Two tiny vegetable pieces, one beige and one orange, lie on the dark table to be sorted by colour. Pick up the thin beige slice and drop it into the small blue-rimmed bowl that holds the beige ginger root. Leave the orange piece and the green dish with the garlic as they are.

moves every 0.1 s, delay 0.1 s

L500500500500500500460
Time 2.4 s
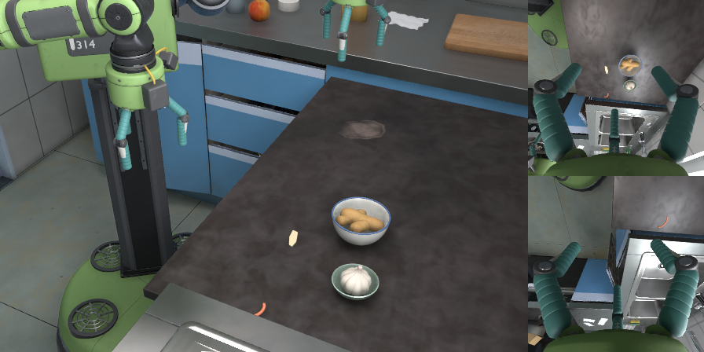C537 R451633450500600500598500518102e384590465 L537617508500600500598500518102e537579576

L498505497500501500460e499497499
L495513493500502500460e498493498
L490525487500504500461e500495493
L485536481500505500500e504501487
L481547476500507500500
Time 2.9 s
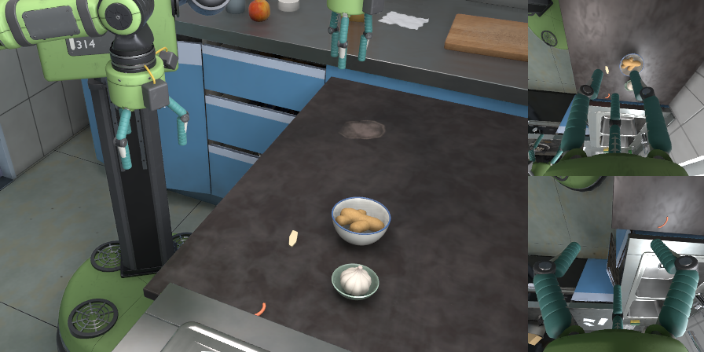C537 R451633450500600500598500518102e384589465 L535621506500600500599500516046e537577575

L478554472500507500500
L476559469500508500500
L475561469499508500500
L475562469499509500500
L476563469499509500500
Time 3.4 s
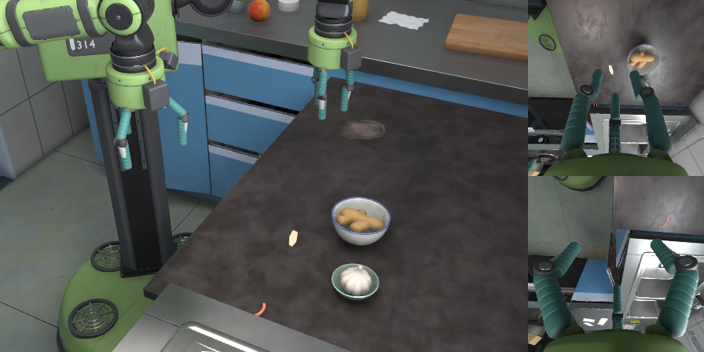C537 R451633450500600500598500518102e384590465 L527643495501600501600499506046e541582564

L477563469499509501500
L477564470499509501500
L477565471499509501500
L478566472499509500500
L479567474499509500500
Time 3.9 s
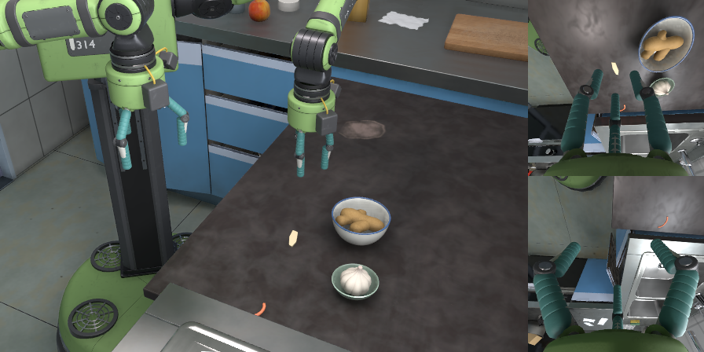C537 R451633450500600500598500518102e384590465 L517670483500600501600500493046e539580540

L482566477499509500500
L485562481499508501500
L489554486499507501500
L493543491
L496530495499503500500
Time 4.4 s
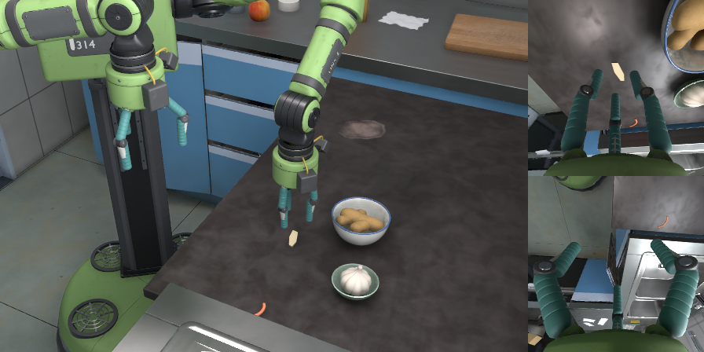C537 R451633450500600500598500518102e384590465 L512691476500600501599500483046e535585522

L498519498499502500500
hold
L500504499
hold
hold
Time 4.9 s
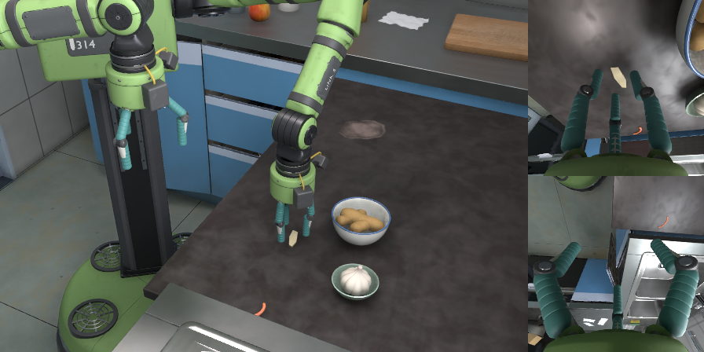C537 R451633450500600500598500518102e384590465 L511697475500600500598500481046e533589517

hold
L500501500
L500502500
L501505499
L501506498
L501507498
L501507499
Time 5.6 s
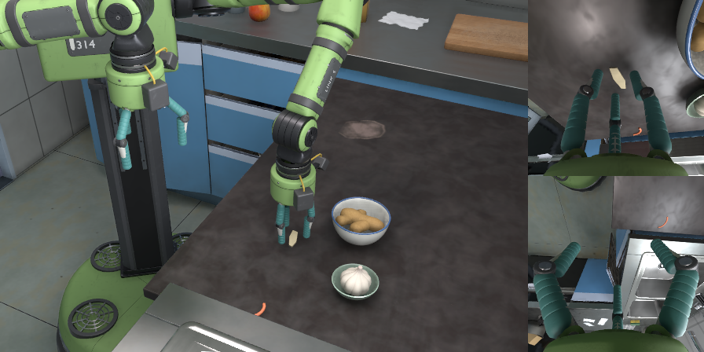C537 R451633450500600500598500518102e384590465 L511698475500600500598500481046e533590517

L500507499
L500507500
L500507500e496499494
L500508500e493498490
L500500500e500500500
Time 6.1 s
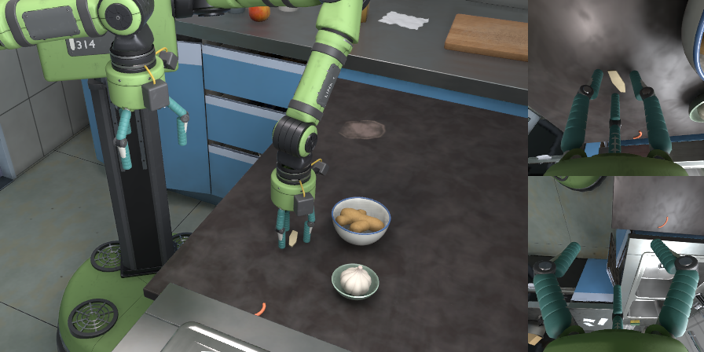C537 R451633450500600500598500518102e384590465 L511701475500600500598500481046e533591515

Le503502504
hold
hold
hold
hold
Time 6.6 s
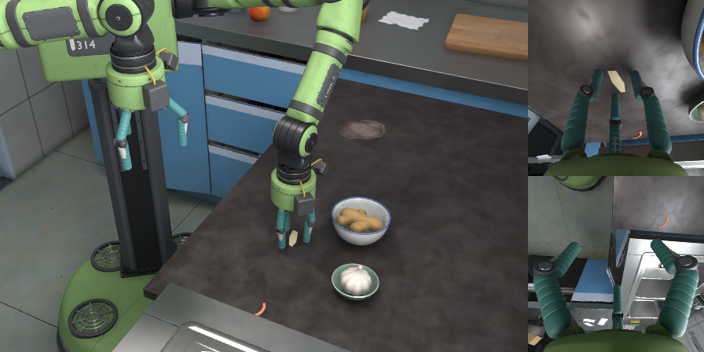C537 R451633450500600500598500518102e384590465 L511701474500600500598500481046e533591515

L500500500500500500473
hold
hold
hold
hold
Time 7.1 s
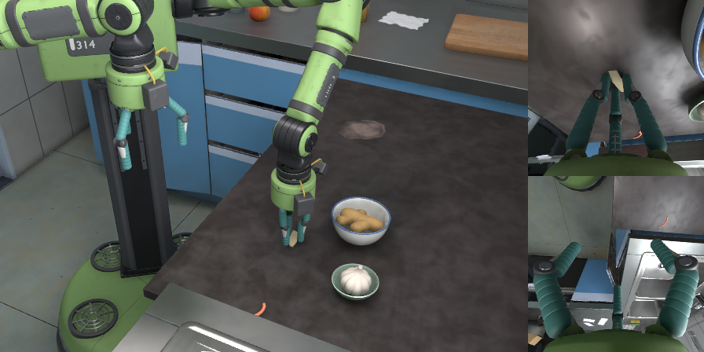C537 R451633450500600500598500518102e384590465 L511701475500600500598500481022e533591516

hold
L500496500500499500500
L501490500500497500500
L502480501500494500500
L504472501500490500500
L510464502500486500500
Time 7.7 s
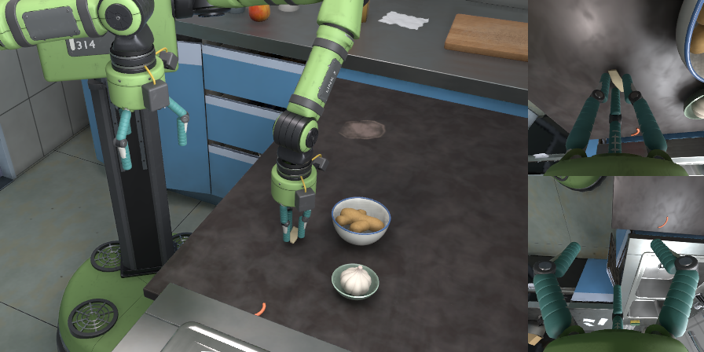C537 R451633450500600500598500518102e384590465 L512696475500600500599500486022e534589518

L517459503500483500500
L527460505500480500500
L535465506500479500500
L542473508500477500500
L547482508500476500500
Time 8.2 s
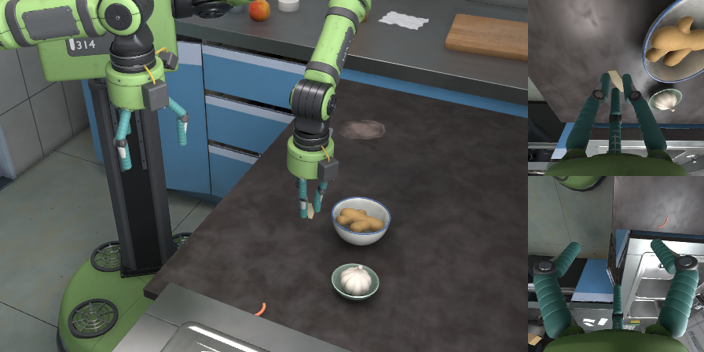C537 R451633450500600500598500518102e384590465 L520683476500600499600500509022e537584528

L550490509500476500500
L551497509501476500500
L550504509501477500500
L548509508500477500500
L541514507500479500500
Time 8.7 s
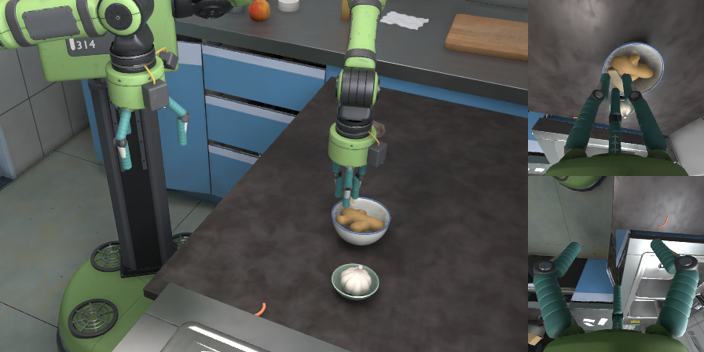C537 R451633450500600500598500518102e384590465 L541680479500600500591500542022e542587540

L534516506500480499500
L523514504500483499500
L515511503500485499500
L508507501500490500500
hold
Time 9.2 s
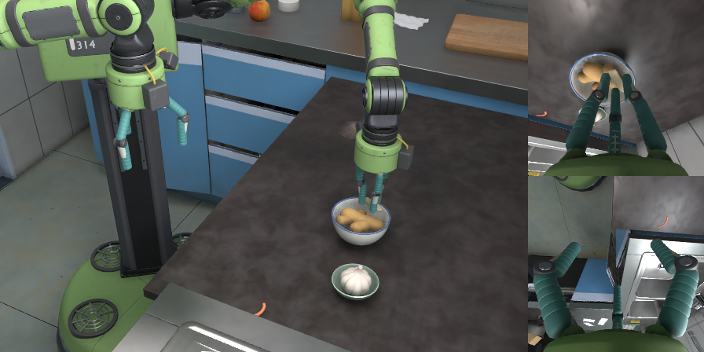C537 R451633450500600500598500518102e384590465 L550685481500600500579500561022e542590540

hold
hold
L500500500
hold
L500500500500500500526
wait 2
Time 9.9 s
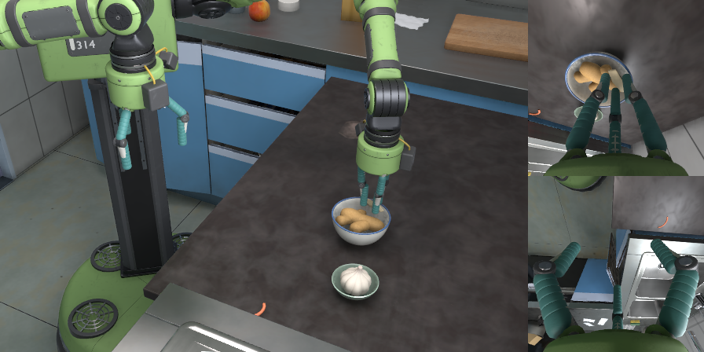C537 R451633450500600500598500518102e384590465 L551686481500600500578500563022e542590539

hold
L500499500
L499492501
L497482503
L489469510
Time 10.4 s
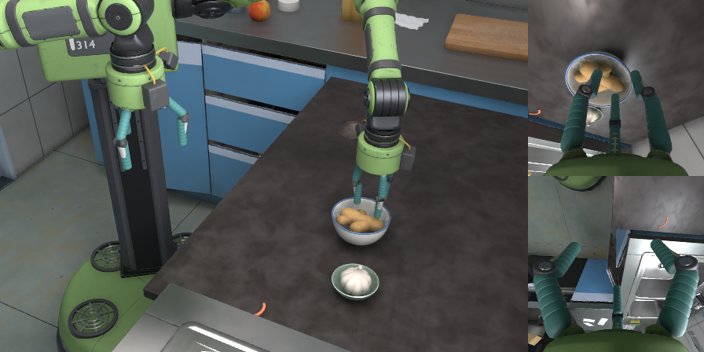C537 R451633450500600500598500518102e384590465 L551685481500600500578500563048e542590541

L482460517
L475461524e505503544
L471466527e505513545
L469473527e503511539
L470479525e500503532
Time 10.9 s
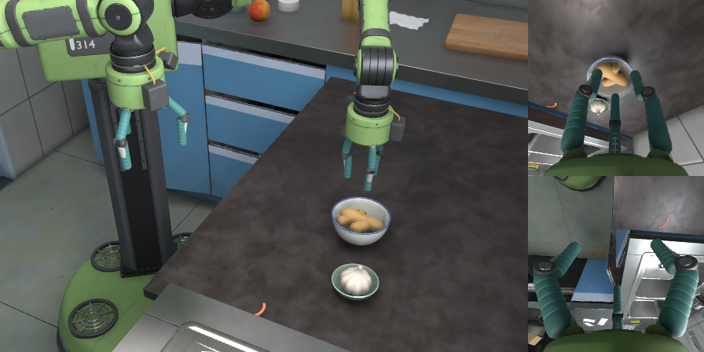C537 R451633450500600500598500518102e384590465 L543671489500600499577501563048e544591556

L474484523
L481490517
hold
hold
hold
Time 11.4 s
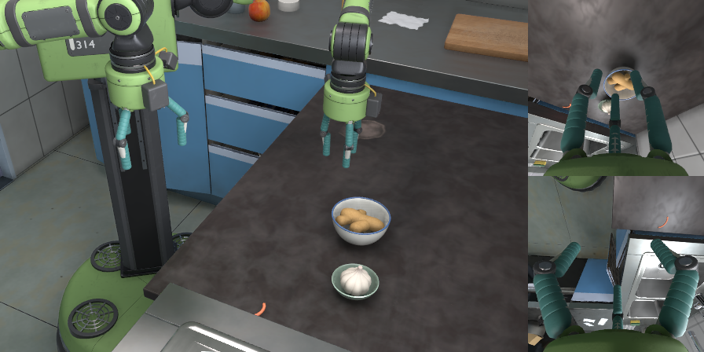C537 R451633450500600500598500518102e384590465 L535666495500600499578500563048e543588562

hold
hold
L500499500
hold
hold
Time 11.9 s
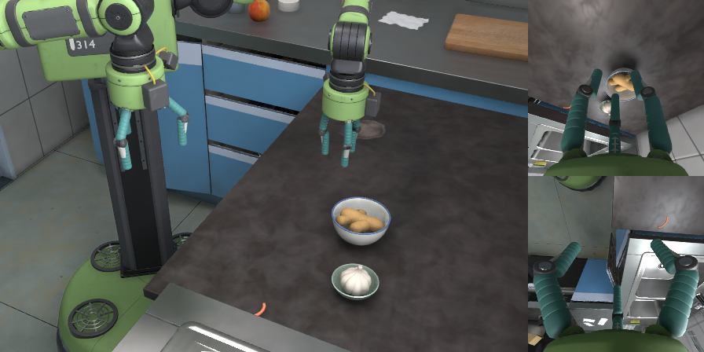C537 R451633450500600500598500518102e384590465 L535666496500600500578500563048e543588562

hold
hold
hold
hold
hold
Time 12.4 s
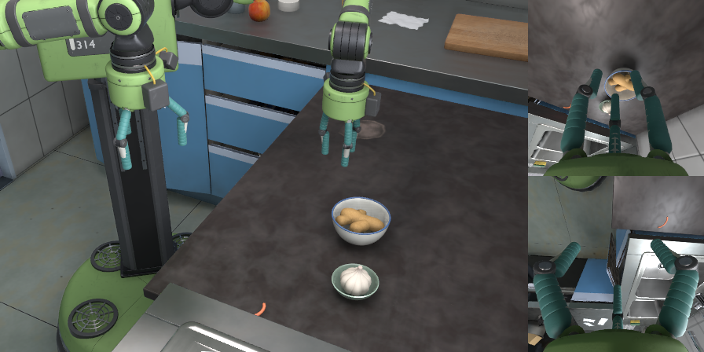C537 R451633450500600500598500518102e384590465 L535666496500600500578500563048e543588562

done
